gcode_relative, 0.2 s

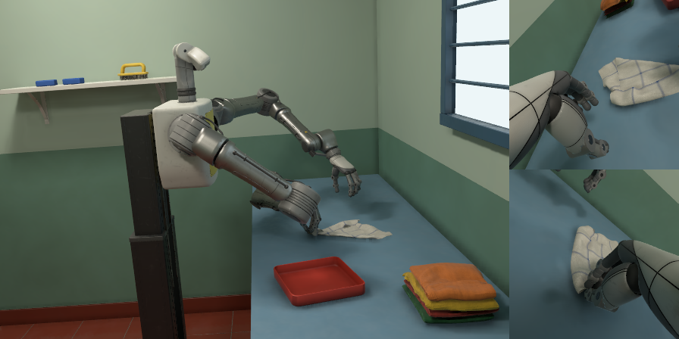R 455 80 835, 11 2 -99, 99 10 11, 0, tips 18 44 133, 25 59 135, 7 62 135, -11 55 131. L 621 259 918, 0 0 -100, -65 76 1, 62, tips 12 -12 134, 25 -90 136, 6 -91 135, -11 -92 131. Base. Camera 312 -1725 1482, -2 98 -22, 100 1 -7

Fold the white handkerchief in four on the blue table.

T1 G91 G1 X0.0 Y0.0 Z0.0 A0.0 B0.0 C0.0 S0.4
T1 M100 (thumb) 0.0 1.0 0.0
T2 G91 G1 X5.4 Y-18.6 Z-6.6 A-0.1 B0.1 C-6.1 S63.3
